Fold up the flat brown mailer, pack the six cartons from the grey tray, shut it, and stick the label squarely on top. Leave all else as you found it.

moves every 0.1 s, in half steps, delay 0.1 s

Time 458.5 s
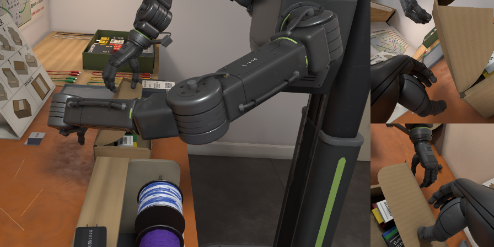C524 R466596506500600501416500446043t512512604i517568605m503568605r490568602l477570592e493515584 L442620483496593537512538408034t513484604i517437605m503437605r490436602l477434592e508568414

R543528504487500520500 L502540573
R543530504488500518500t502500501 L507542569
R538530504489500517500t502500501 L511540564
R527522503 L509526544
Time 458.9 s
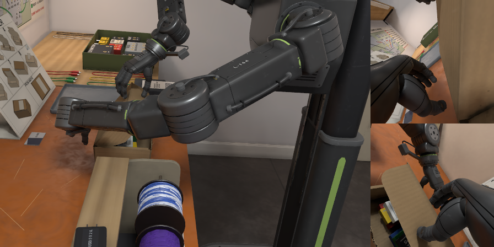C524 R473601506489599493417487446044t513511605i517569605m503568605r490568602l477570592e492524588 L442628496495593537512538408034t513484604i517437605m503437605r490436602l477434592e506573422

R513512502497500505500t501500500i501498500 L506512520
hold
hold
Rt499500499
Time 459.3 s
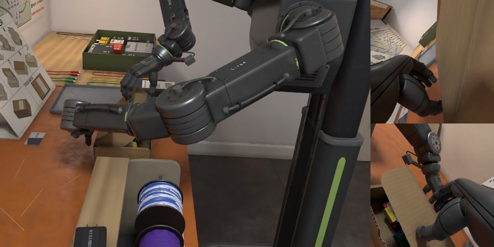C524 R475603506487599491417484446045t514511605i518568605m503568605r490568602l477570592e491526588 L443630498495593537512538408034t513484604i517437605m503437605r490436602l477434592e505575423

R502500501499500502500i500498500
R503502502498500503500 L509498501
R505504503496500507500t499501500 L515498503
R506506502495500508500e498516506 L521498501
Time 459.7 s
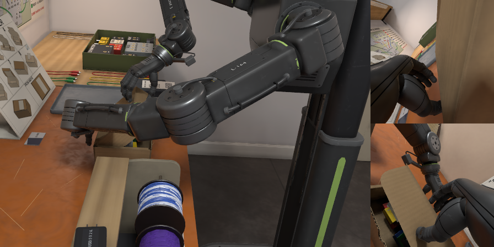C524 R475603506485598490417482447045t514510604i518568605m503568605r490568602l477570592e491528589 L444630498495593537512538408034t513484604i517437605m503437605r490436602l477434592e506575423

R506506502493502510500i500497500e498518503 L521498501e503494488
Rt498501500 L515498503
R503504502498500503500
R502502501
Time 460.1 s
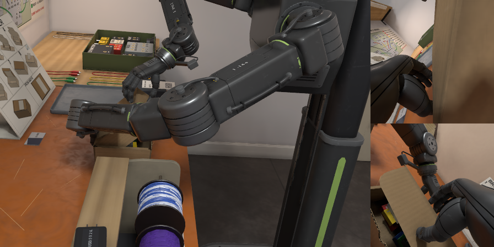C524 R476604506481597488418477448044t513510604i518567605m503568605r490568602l477570592e491530589 L446629499495593537512538408034t512484604i517437605m503437605r490436602l477434592e506574421

hold
hold
R505512503492500512500i500499500
R507524504485500523500t498502500 Lt501501501
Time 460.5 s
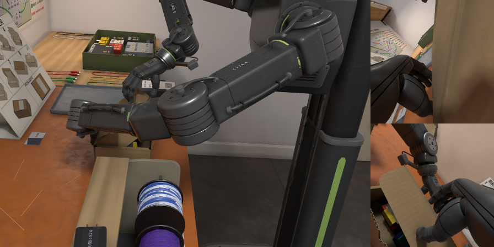C524 R476604506481597487418477448045t513510604i518567605m503568605r490568602l477570592e491530589 L446629499495593537512538408034t512484604i517437605m503437605r490436602l477434592e506574421

R508534505480500530500e501594524
R506538506481500528500e510602525
R504538505484500525500e515596529
R504538505487500520500i500500501e517584521 Lt501499500
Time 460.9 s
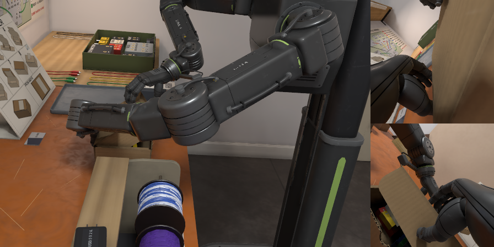C524 R476609507465591478423459451044t512511604i518566605m503568605r490568602l477570592e491543593 L446629499495593537512538408036t512486605i517437605m503437605r490436602l477434592e506574421

R508536503489500517500t499502501i500501500e518574516
R512534503491500513500e517562511
R509528501501500498500e513542509 Lt502498499
R506524499510500485500t499503500e505518503
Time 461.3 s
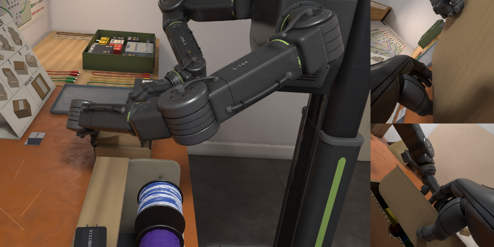C524 R478616507458587473427450453044t512511605i518567605m503568605r490568602l477570592e495558596 L446629499495593537512538408035t512485605i517437605m503437605r490436602l477434592e506574421

R501514498511500483500e502504501
Rt500505499i500496500m500498500r500495500l500496500
Rt500507499i500495500r500494500l500494500
R500502500
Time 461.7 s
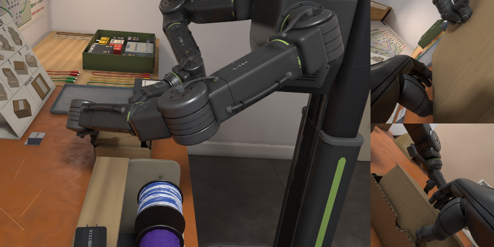C524 R478617507464590477424457451045t513510605i518568605m503567605r490566602l477568592e495559597 L446629499495593537512538408034t512484604i517437605m503437605r490436602l477434592e506574421

Rt499507499i500495500m500498500r500496500l500496500
R500502500502500497500i500495500 Lt502501501
R498500499509500487500t498507499
R498496499515500477500t498507499i500495499m500498499r500499500l500498500
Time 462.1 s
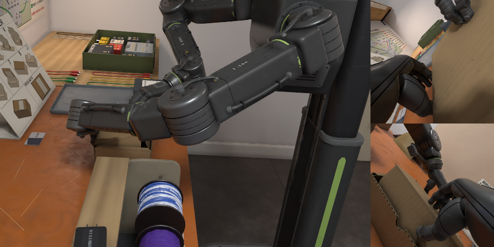C524 R478618507466591478423459451042t514512605i518566605m504566605r490561602l477563592e495559597 L446629499495593537512538408035t513485604i517437605m503437605r490436602l477434592e506574421

R497494498521500468500t498505500m500499500
R499494497523500465500t497503500i500497500
R502496497523500465500t498501500i500498500
R504500498523500465500t500502500i500497500m500499500r500499500e480442468 Lt501499500
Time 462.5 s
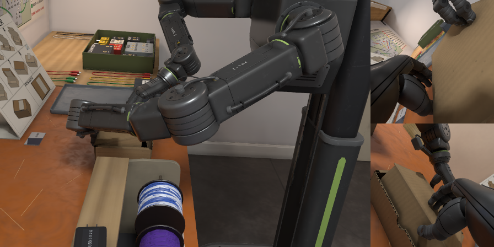C524 R478617507483598489417480447038t512514605i518565605m504564605r490560602l477561592e492552594 L446629499495593537512538408035t513485605i517437605m503437605r490436602l477434592e506574421

R507506497523498465500t501499500i500502500m500503500r500503500l500505500
R507508497522498467500t501498500m500502500r500507500l500507500
R508514498517500473500t500496500i500503500m500503500r500508500l500507500 L503498499
R502496501496500507500i500502500
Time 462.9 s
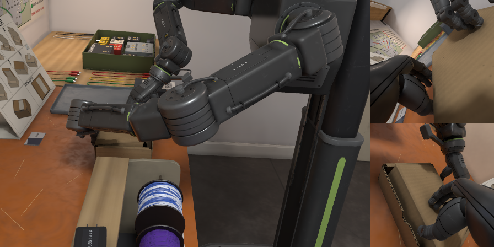C524 R479619507504600502416505446041t513513605i518567605m503566605r490565602l477567592e489543588 L446629499495593537512538408035t513485605i517437605m503437605r490436602l477434592e506574421

hold
Lt500500499
hold
Ri500499500
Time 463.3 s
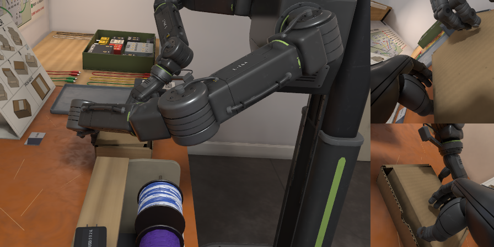C524 R479618507499600499416498446044t512511605i518568605m503567605r490568602l477569592e490544589 L446629499495593537512538408034t513484604i517437605m503437605r490436602l477434592e506574420

R503504499502500497500 Lt499500500
R507514497510500485500 L502500501
R510520495514500478500
R508514495512500482500
